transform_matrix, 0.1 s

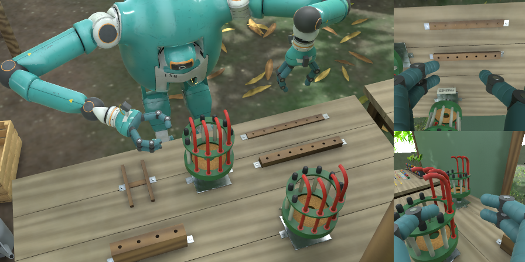R 515 -147 276, 62 78 -9, 78 -62 0, 55, tips 0 -36 135, 12 36 138, -12 36 138. L 452 286 292, 0 0 -100, 9 100 0, 56, tips 0 37 146, 12 -36 146, -12 -36 147. Base. Camera 1363 -259 1273, -63 16 -76, 28 96 -4
right matrix: 0.059 0.781 0.621 0.515 0.068 -0.624 0.778 -0.147 0.996 -0.003 -0.090 0.276; gripper: 0.055; thumb: 0.000 -0.036 0.135; index: 0.012 0.036 0.138; middle: -0.012 0.036 0.138
left matrix: -0.996 0.087 0.003 0.452 0.087 0.996 -0.003 0.286 -0.004 -0.002 -1.000 0.292; gripper: 0.056; thumb: 0.000 0.037 0.146; index: 0.012 -0.036 0.146; middle: -0.012 -0.036 0.147
base: 0.000 0.000 0.000

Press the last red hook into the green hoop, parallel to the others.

right matrix: 0.059 0.782 0.620 0.515 0.068 -0.623 0.779 -0.199 0.996 -0.004 -0.091 0.281; gripper: 0.060; thumb: 0.000 -0.039 0.137; index: 0.012 0.038 0.139; middle: -0.012 0.038 0.139
left matrix: -0.996 0.087 0.003 0.453 0.087 0.996 -0.001 0.286 -0.003 -0.001 -1.000 0.292; thumb: 0.000 0.038 0.146; middle: -0.012 -0.036 0.146
